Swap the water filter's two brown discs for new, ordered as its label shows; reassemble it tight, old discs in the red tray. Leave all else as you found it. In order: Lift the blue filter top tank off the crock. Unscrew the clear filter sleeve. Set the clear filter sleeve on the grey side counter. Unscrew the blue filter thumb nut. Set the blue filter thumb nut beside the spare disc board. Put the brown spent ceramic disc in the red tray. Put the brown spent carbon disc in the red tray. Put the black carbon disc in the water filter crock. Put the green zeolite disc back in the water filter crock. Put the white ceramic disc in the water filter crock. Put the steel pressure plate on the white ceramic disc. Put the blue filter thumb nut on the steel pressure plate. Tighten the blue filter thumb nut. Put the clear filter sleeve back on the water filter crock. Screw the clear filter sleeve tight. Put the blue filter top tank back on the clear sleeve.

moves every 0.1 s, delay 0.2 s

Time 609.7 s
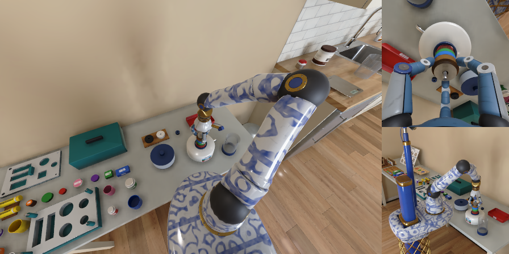C553 R515667363500600500420500440049t500468646i528516646m471517646e564556319 E483553

R500465503e500490484
R498476512499501500500e498498497
R497491524500502500500e497508514
R495507537500502500500
R494518545500503500500
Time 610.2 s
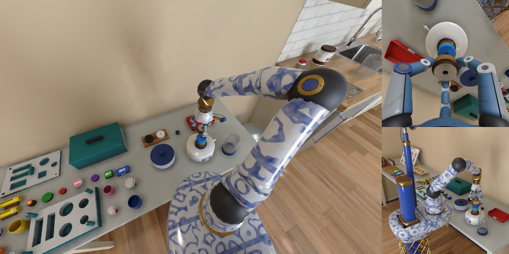C553 R514652367500600500419500441049t500468646i528516646m471517646e564553315 E483553

R494526547500503500500
R494530546501503500500
R495532544501504500500
R495534542501504500500e487537532
R495536541502504500500e486539530
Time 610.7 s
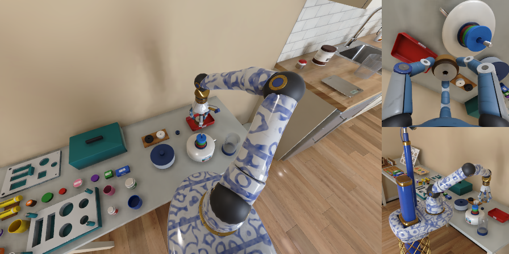C553 R511664390500600499416499446049t500468646i528516646m471517646e558570336 E483553

R495537539502503499500e484539527
R495539535501503500500
R496540529501503500500
R498534520
R499524510502501500500
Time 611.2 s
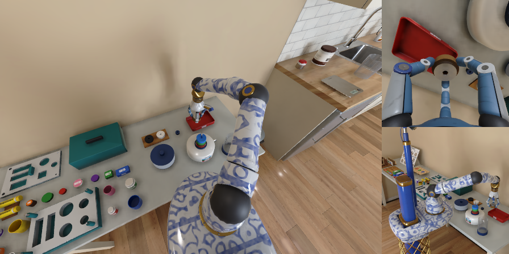C553 R509685411499600498413499451049t500468646i528516646m471517646e549592350 E483553

R500512504
hold
Ri486493495
hold
hold
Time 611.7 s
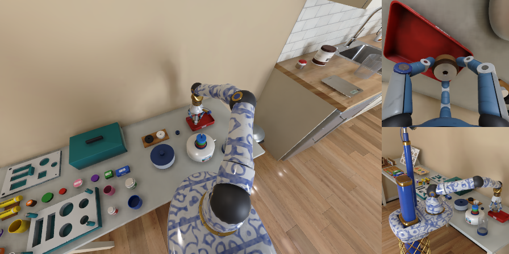C553 R509693415500600500412500453049t500468646i528516646m471517646e547597352 E483553

R500508502
R500516505
R500520504
R500520501
R500515499
R500510500
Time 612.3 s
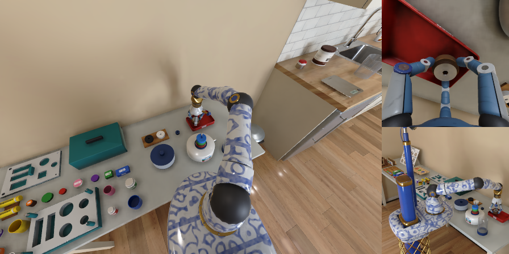C553 R509699416500600500412500453049t500468646i527516646m471517646e546601353 E483553

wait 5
Rt500505499i493496498m507496498
Rt500501500i499500500m501500500
Rt500499500i501500500m499500500
Rt500498500i501501500m499501500
Rt500498500i502501500m498501500
Rt500497500i502501500m498501500
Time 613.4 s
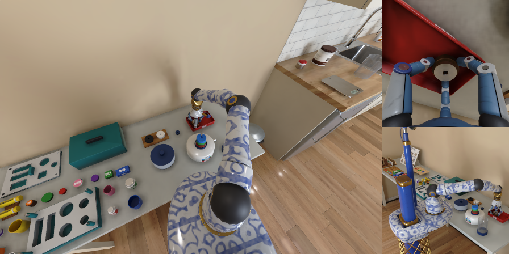C553 R509704417500600500412500453052t500467647i529517646m470518647e545604354 E483553

R500498500t500493500i506503500m494503500
R500495500m496502500
R500487499
R501477499i503501500e505486496
R501468495e508480494
R502461490500501500500e510472491
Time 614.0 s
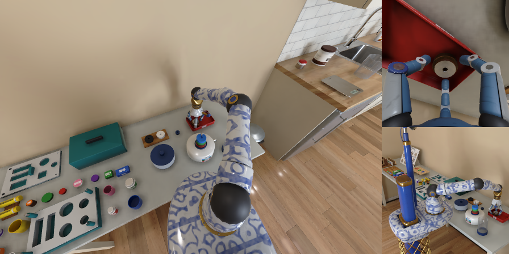C553 R509700416500600500412500453066t500459647i535520647m465520646e545602353 E483553

R502458480e513464486
R503458472e516461481
R504460467499501500500e516461478
R504461465e515462476
R504463463e514463473
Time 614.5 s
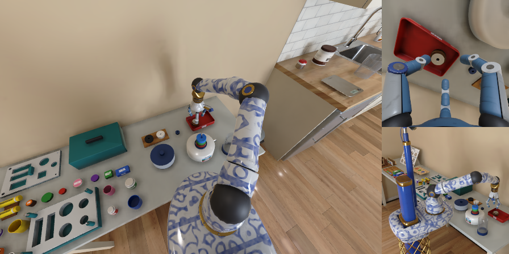C553 R510678407500600501411500454067t500459647i536521647m465520646e552585347 E483553

R505464461e512464470
R505466459e510466468
R504468459498501500500e509468466
R504470457e507469464
R505475456499501500500e506471462
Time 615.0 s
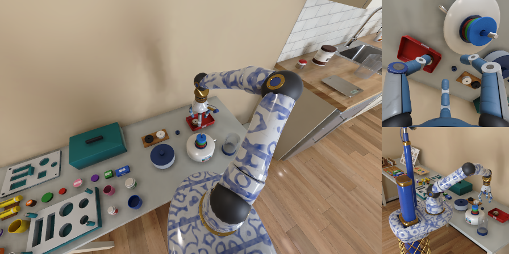C553 R512659386500600501411501454067t500459647i536521647m465520646e559564330 E483553

R505484459
R504495465
R502506477
R501513489
R500510497
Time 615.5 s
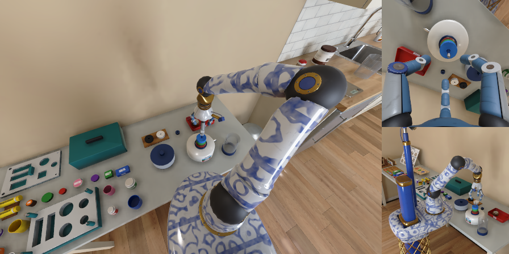C553 R514650365500600501410501455067t500459647i536521647m465520646e561550312 E483553

hold
hold
hold
hold
R501511499
R501524499
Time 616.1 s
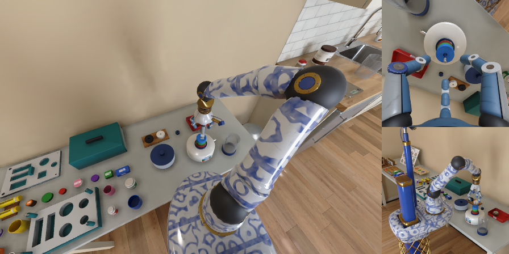C553 R514654363500600500411500455067t500459647i536521647m465520646e561550312 E483553

R500532500
R500536500
R500537499e500518522
R500536499
R500530499
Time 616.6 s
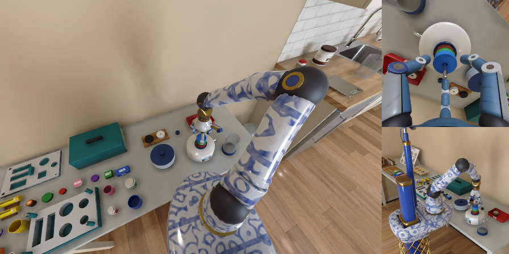C553 R515669363500600500411500455067t500459647i536521647m465520646e561555319 E483553

R500521500
R500511500
hold
hold
hold
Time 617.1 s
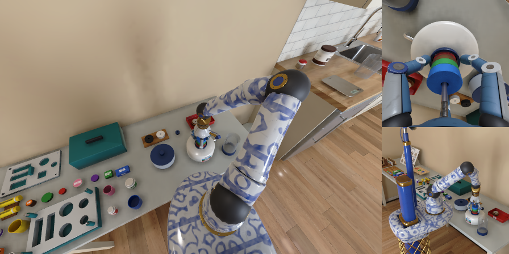C553 R514681363500600500411500455067t500459647i536521647m465520646e560561327 E483553

hold
Rt500503500i498499500m502499500
Rt500505500i496498500m504498500
Rt500505500
Rt500505500i496498500m504498500
Rt500505500i496498500m504497500
Rt500502500i496497500m504497500
